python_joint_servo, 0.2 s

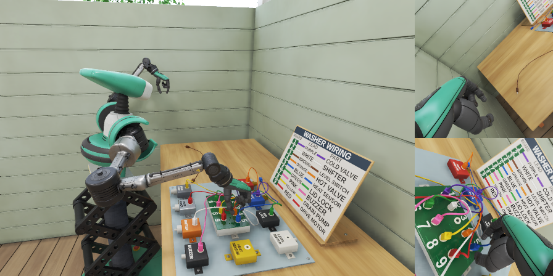R joints 117 129 -95 110 90 -64 -29, 303 -612 87, 1 -18 -98, 100 9 -1, 16, tips 15 25 124, 15 69 126, 6 43 74, -10 41 66, -21 39 60. L joints 133 78 -74 91 109 -101 -8, 423 386 380, 0 -1 -100, -85 52 0, 16, tips 15 -25 124, 16 -68 125, 7 -43 74, -10 -40 65, -21 -39 60. Torso joints 206. Base. Camera -155 -1183 594, 48 82 -32, 86 -51 0
right.servo_j([2.035, 2.254, -1.655, 1.917, 1.579, -1.123, -0.512])
right.gripper.move(0.016)
right.move_thumb(0.015, 0.025, 0.124)
right.move_index(0.015, 0.069, 0.126)
right.move_middle(0.006, 0.043, 0.074)
right.move_ring(-0.010, 0.041, 0.066)
right.move_little(-0.021, 0.039, 0.060)
left.servo_j([2.326, 1.356, -1.294, 1.593, 1.904, -1.770, -0.135])
left.gripper.move(0.016)
left.move_thumb(0.015, -0.025, 0.124)
left.move_index(0.016, -0.068, 0.125)
left.move_middle(0.007, -0.043, 0.074)
left.move_ring(-0.010, -0.040, 0.065)
left.move_little(-0.021, -0.039, 0.060)
torso.move(0.206)
base.move(0.000, 0.000, 0.000)

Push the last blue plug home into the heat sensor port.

right.servo_j([2.032, 2.249, -1.625, 1.920, 1.590, -1.148, -0.502])
right.move_thumb(0.015, 0.026, 0.124)
right.move_index(0.015, 0.069, 0.125)
right.move_middle(0.006, 0.044, 0.074)
right.move_little(-0.021, 0.039, 0.059)
left.servo_j([2.325, 1.357, -1.294, 1.593, 1.905, -1.769, -0.136])
left.gripper.move(0.015)
left.move_thumb(0.016, -0.026, 0.124)
left.move_index(0.015, -0.069, 0.125)
left.move_middle(0.006, -0.043, 0.074)
